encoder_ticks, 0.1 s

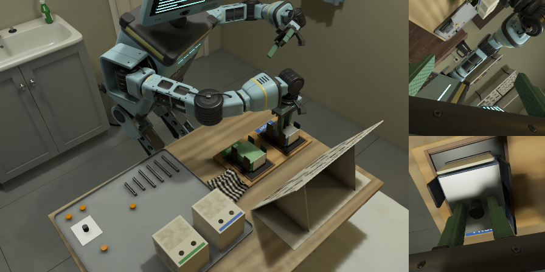R joints 116 5 -83 62 -96 94 77, 598 -14 88, 0 0 -100, -36 -93 0, 30. L joints 79 72 -41 106 -27 68 -127, 451 243 255, -4 -98 -20, 55 -19 81, 110. Torso joints 367. Base. Camera 875 -1040 1029, -38 61 -69, 86 50 -4
3367,2110,1104,2759,951,3119,2929,30,2951,2864,1582,3253,1740,2824,600,110,367,0,0,2048

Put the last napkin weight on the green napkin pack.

3372,2110,1107,2759,954,3124,2930,30,2951,2865,1582,3253,1740,2824,600,110,367,0,0,2048
